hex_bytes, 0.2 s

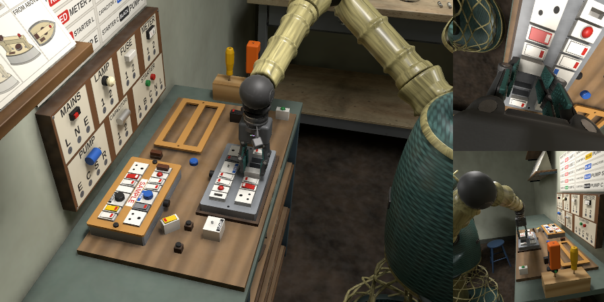R 70 875 1059, 0 100 -1, -96 0 27, 43. Camera 965, 0 62 79, 100 1 0

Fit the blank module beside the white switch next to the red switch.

7F77F4848800800800BAE
